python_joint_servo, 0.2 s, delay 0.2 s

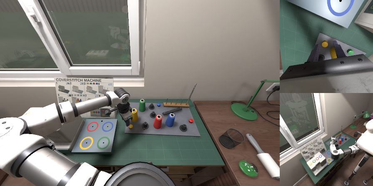R joints -76 101 100 127 87 76 5, 614 92 92, 0 0 -100, 82 57 0, 46. Torso joints 621. Base. Head 0 42. Camera 254 0 659, 74 0 -67, 0 -100 0
arm.servo_j([-1.319, 1.758, 1.742, 2.211, 1.520, 1.329, 0.093])
arm.gripper.move(0.046)
torso.move(0.621)
base.move(0.000, 0.000, 0.000)
head.move(0.001, 0.732)

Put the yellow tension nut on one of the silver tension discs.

arm.servo_j([-1.239, 1.721, 1.801, 2.203, 1.576, 1.297, -0.213])
